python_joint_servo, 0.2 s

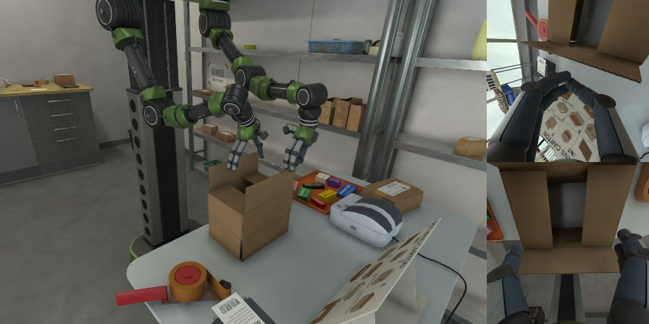R joints -12 22 90 40 -100 111, 577 -42 294, 1 0 -100, 4 -100 0, 126, tips 0 -80 142, 12 79 144, -12 79 144. L joints -12 51 43 -4 -95 -76, 729 5 313, 2 -59 -81, -3 81 -59, 0, tips 0 5 146, 12 -4 147, -12 -4 147. Torso joints 719. Base. Camera 1181 -697 666, -64 67 -39, 71 70 4
right.servo_j([-0.214, 0.379, 1.576, 0.700, -1.746, 1.941])
right.gripper.move(0.126)
right.move_thumb(0.000, -0.080, 0.142)
right.move_index(0.012, 0.079, 0.144)
right.move_middle(-0.012, 0.079, 0.144)
left.servo_j([-0.218, 0.884, 0.754, -0.068, -1.655, -1.321])
left.gripper.move(0.000)
left.move_thumb(0.000, 0.005, 0.146)
left.move_index(0.012, -0.004, 0.147)
left.move_middle(-0.012, -0.004, 0.147)
torso.move(0.719)
base.move(0.000, 0.000, 0.000)

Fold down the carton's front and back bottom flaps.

right.servo_j([-0.228, 0.296, 1.752, 0.685, -1.766, 1.990])
right.move_thumb(0.000, -0.082, 0.141)
right.move_index(0.012, 0.081, 0.142)
right.move_middle(-0.012, 0.081, 0.143)
left.servo_j([-0.218, 0.881, 0.760, -0.068, -1.658, -1.321])
left.move_thumb(0.000, 0.003, 0.145)
left.move_index(0.012, -0.003, 0.147)
left.move_middle(-0.012, -0.003, 0.147)
